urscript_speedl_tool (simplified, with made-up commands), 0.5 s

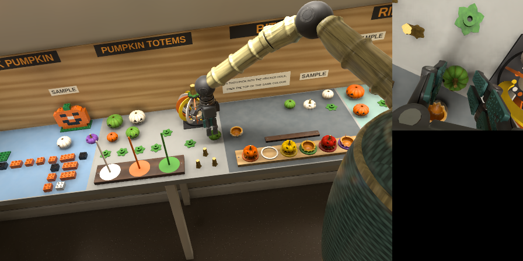R -51 995 1110, 0 100 -1, -24 1 97, 50. Base. Camera 1054, -8 67 74, 99 12 0

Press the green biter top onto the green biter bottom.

speedl(in_tool([-0.001, -0.002, 0.027, 0.00, 0.00, 0.00]), a=5)
rq_move(150)
set_base([0.000, 0.000, 0.000])
